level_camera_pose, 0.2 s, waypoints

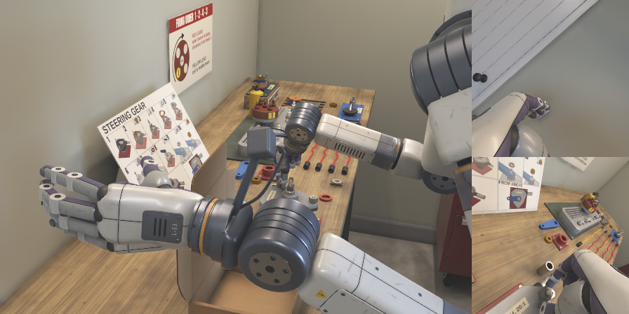R 131 617 1291, 0 100 0, -17 0 99, 10, tips 15 30 124, 15 65 126, 7 45 62, -10 43 56, -22 42 51. L -145 267 575, -58 -3 82, 81 9 58, 96, tips 15 12 123, 21 -106 124, 4 -106 125, -13 -107 122, -28 -104 102. Base. Camera 725, 1 39 92, 100 -2 0
R533654573500600500483500599010t500500500i500500500m500500500r500500500l500500500 L464567394442497582581509558096t500500500i500500500m500500500r500500500l500500500 B500500500

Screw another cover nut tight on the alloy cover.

R533654573500600500468500595013t500498500i500502500m500500501l501500500
